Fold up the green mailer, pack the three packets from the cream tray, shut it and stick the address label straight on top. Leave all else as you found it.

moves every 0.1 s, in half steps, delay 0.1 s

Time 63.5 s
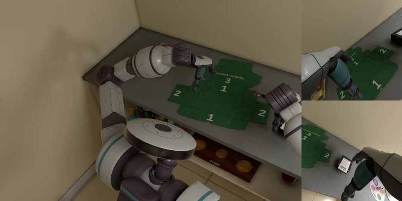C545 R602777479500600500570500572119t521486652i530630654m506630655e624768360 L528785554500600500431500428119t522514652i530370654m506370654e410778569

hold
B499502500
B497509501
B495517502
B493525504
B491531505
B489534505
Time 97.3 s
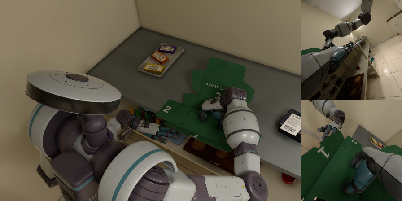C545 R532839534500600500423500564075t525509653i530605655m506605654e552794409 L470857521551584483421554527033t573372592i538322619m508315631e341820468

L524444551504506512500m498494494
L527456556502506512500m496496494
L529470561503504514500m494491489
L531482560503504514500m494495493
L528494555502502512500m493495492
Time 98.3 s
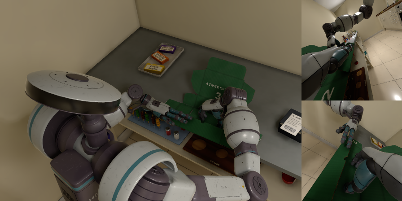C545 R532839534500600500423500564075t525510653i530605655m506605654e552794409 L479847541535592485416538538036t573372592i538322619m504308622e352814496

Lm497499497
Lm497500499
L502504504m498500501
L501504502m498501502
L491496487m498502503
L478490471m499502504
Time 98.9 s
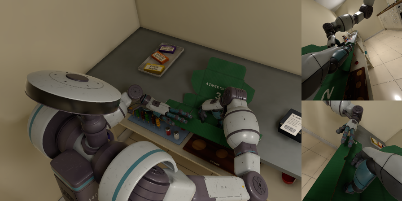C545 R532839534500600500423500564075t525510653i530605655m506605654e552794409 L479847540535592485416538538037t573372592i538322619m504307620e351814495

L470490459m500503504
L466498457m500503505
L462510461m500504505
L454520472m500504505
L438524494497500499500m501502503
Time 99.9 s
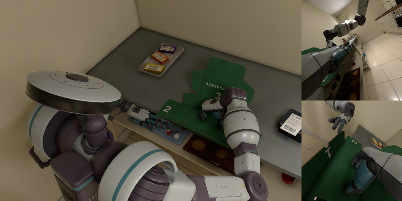C545 R532839534500600500423500564075t525510653i530605655m506605654e552794409 L448847538543588480421548539035t573372592i538322619m506311626e331809484

L500462570490510485500
L537448576489512483500
L562440576490512485500
L567440573490512485500
L553456554493510490500
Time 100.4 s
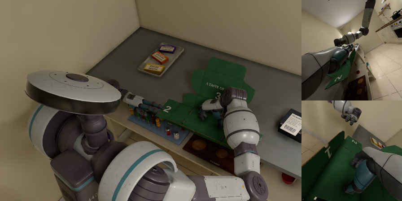C545 R532839534500600500423500564075t525510653i530605655m506605654e552794409 L454836553552580469432560541035t573372592i538322619m506311626e346809500

L530476532496506493500
L511492512
hold
hold
hold
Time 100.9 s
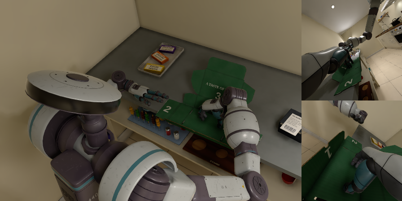C545 R532839534500600500423500564075t525510653i530605655m506605654e552794409 L460831559554576465436565542035t573372592i538322619m506311626e351809505

hold
hold
L504504503
L505504504
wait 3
Lt501501501i499504504m500501501
Lt502508507i492526523m500523518
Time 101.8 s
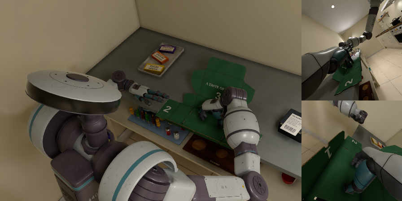C545 R532839534500600500423500564075t525510653i530605655m506605654e552794409 L460831559554576465436565542035t573372592i537323621m506311626e351809505

Lt498523514i488564537m499580528
Lt486540515i490597529m501620492
Lt470551505i497586510m503600447
Lt464549493i500547498m504548443
Lt475532494
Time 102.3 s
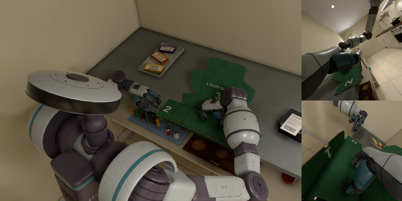C545 R532839534500600500423500564075t525510653i530605655m506605654e552794409 L460831559554576465436564542000t551420607i525428657m508442609e351809505

Lt485516496i500504499m500502492
Lm500500498
L518502518493496504500t497501496m500500499
L548502549483490506500t498501498i501504499
L574504579472484508500t499500498
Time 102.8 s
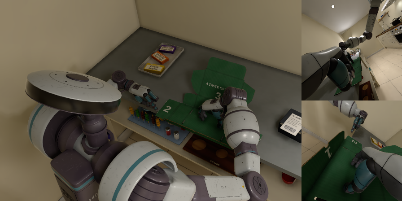C545 R532839534500600500423500564075t524510653i529605655m506605654e552794409 L464831562554576463434565537000t530445601i526437655m509446593e355809507

L587506590469482509500i500503499
L587512586468480512500
L584522580467482515500
L582536572465482516500
L582546568465484516500
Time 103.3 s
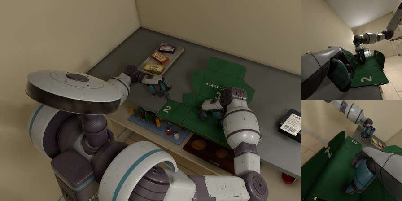C545 R532839534500600500423500564075t524510653i529605655m506605654e552794409 L482833580553569451425565511000t530445600i526440654m509446593e381805521

L580548551470486516500
L576538526476490515500
L571524497485492510500e543494505
L560506472
L543494457505498497500
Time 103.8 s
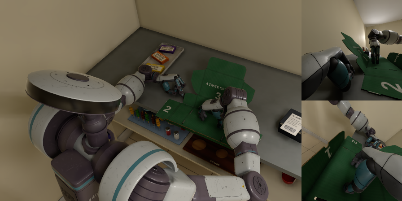C545 R532839534500600500423500564075t525510653i530605655m506605654e552794409 L501841586550563441418557491000t530445600i526440654m509446593e397801526

L524488459516504492500
L505486466525508487500
L493482474530512484500
L487484475534514483500
L486484473536514482500
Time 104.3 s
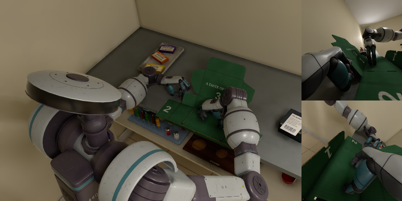C545 R532839534500600500423500564075t525510653i530605655m506605654e552794409 L504836577553568450424564506000t530445600i526440654m509446593e392807520

L486486469535514480500
L488488463532516479500
L492488459530516480500i500501500
L500488453530514480500
L511488452528510484500
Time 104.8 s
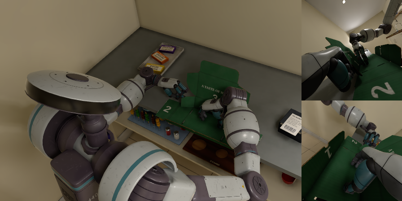C545 R532839534500600500423500564075t525510653i530605655m506605654e552794409 L501832568560571464438570535000t530445600i526440654m509446593e385811514

L527488452520506487500i500501500
L545488461510504493500e509510486
L560492473499502498500
L566500488493500504500
L565510500489500506500i500500501
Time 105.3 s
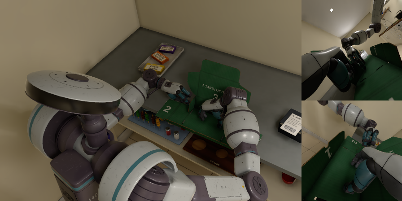C545 R532839534500600500423500564075t525510653i530605655m506605654e552794409 L512829558564570469445570545000t530445600i526442653m509446593e389813511

L558518508489500506500
L555522510489500506500i500499500
L542520512494500505500
L526512507
L497500504i500499500
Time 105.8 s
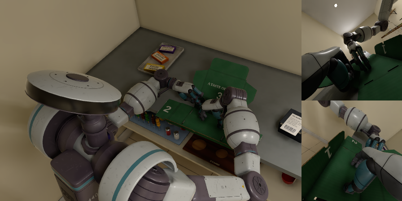C545 R532839534500600500423500564075t525510653i530605655m506605654e552794409 L522832559561571464442571540000t530446600i526441653m509446593e401811514

L466484500500498500500
L444474504i499498501
L434474516
L429478532497500499500
L421482543495502498500i500501500
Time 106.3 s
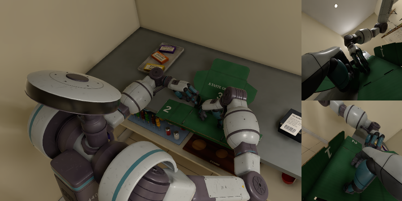C545 R532839534500600500423500564075t524510653i529605655m506605654e552794409 L512827561561571465442571540000t530446600i526440654m509446593e390811514

L416482546490500498500i500501500
L416482543482494500500
L425488534471484504500e444500493
L441496526459476508500
L456504520452468511500
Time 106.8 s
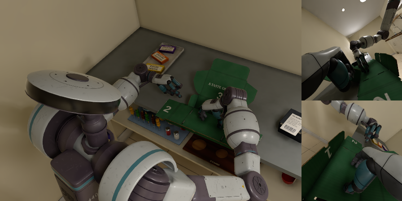C545 R532839534500600500423500564075t525510653i530605655m506605654e552794409 L490822571564564458437575520000t530446600i526440654m509446593e377810514

L465508516446462512500
L468508512448462513500
L470508511453466513500
L479504511466474508500
L492506506482486505500
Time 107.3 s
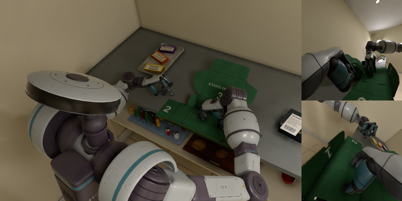C545 R532839534500600500423500564075t525510653i530605655m506605654e552794409 L483823573570554453430567474000t530446600i526440654m509446593e365815503

hold
hold
hold
L501504502
Lt500500507i499491502m500500503
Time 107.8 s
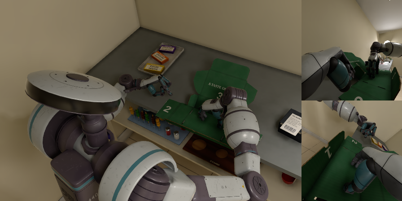C545 R532839534500600500423500564075t525510653i530605655m506605654e552794409 L482823573571553453431565469000t530446600i526440654m509446593e364815502

Lt498508532i498473505m499499521
Lt494535551i499449503m498476548
Lt493558543i501447500m497435554
Lt495557518i505456495m499437534
Lt498531501i504476495
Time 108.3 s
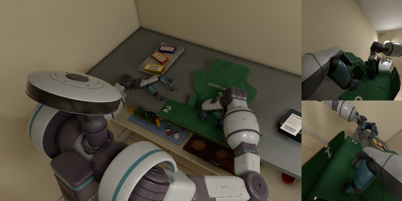C545 R532839534500600500423500564075t525510653i530605655m506605654e552794409 L482823573571553453431565469092t522499655i526382657m506391654e364815502

Lt499514497i504488497m500479500
Li502496499
hold
L504504503498500501500
L515510508483492506500t500501500m500499500
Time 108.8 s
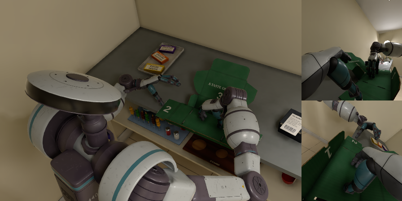C545 R532839534500600500423500564075t525510653i530605655m506605654e552794409 L482823573571553453431565469119t521513652i530370654m506370654e364815502

L531520516462480513500
L540530517445472519500e487498497
L542536516441470521500e482494500
L540538513441470521500
L539540507443470520500
